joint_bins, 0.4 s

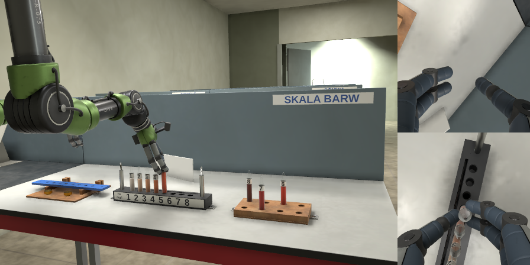R joints -28 -3 98 -9 -53 159, 505 -69 115, 23 -31 -92, -73 -68 5, 6, tips 0 -13 144, 12 11 146, -12 10 146. L joints 24 -16 111 -39 -34 -124, 465 442 166, 44 25 -87, 47 76 45, 30, tips 0 24 145, 12 -23 147, -12 -23 147. Torso joints 767. Base. Camera -157 -962 363, 67 73 -12, 73 -68 -4

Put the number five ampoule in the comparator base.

128 128 116 126 140 131 0 128 128 128 128 128 128 128 128 128 128 128 128 128 128 128 62 128 128 128 128 128 128 128 128 128 128 128 128 128
